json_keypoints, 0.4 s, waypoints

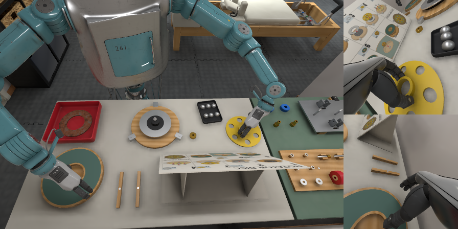R 536 -335 88, -9 -5 -99, 87 49 -10, 89, tips 15 -5 124, 21 99 126, 4 99 125. L 563 384 21, 0 1 -100, -49 87 0, 50, tips 15 -11 124, 24 -75 126, 6 -77 125. Base. Camera 789 -115 736, -50 25 -83, 40 92 3
{"right": {"points": [546.6, -329.0, 207.6, 488.4, -361.4, 93.9, 583.1, -308.5, 82.6], "thumb": [15.1, -5.2, 124.4], "index": [21.1, 99.1, 125.7], "middle": [4.1, 98.7, 125.1]}, "left": {"points": [563.1, 382.9, 140.9, 546.0, 413.9, 21.1, 580.2, 353.3, 20.8], "thumb": [15.3, -11.3, 124.3], "index": [23.8, -74.7, 125.6], "middle": [6.3, -76.9, 125.0]}, "base": [0.0, 0.0, 0.000]}

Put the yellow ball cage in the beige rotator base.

{"right": {"points": [547.0, -329.2, 208.3, 488.6, -361.6, 94.6, 583.6, -309.3, 83.2], "thumb": [15.2, -5.1, 124.5], "middle": [4.1, 99.1, 125.9]}, "left": {"points": [562.9, 382.1, 156.9, 550.6, 406.2, 37.2, 575.6, 361.0, 36.7], "thumb": [16.3, -29.5, 122.5], "index": [22.8, -65.2, 124.3], "middle": [6.3, -68.5, 123.9]}, "base": [-0.2, 0.8, 0.000]}
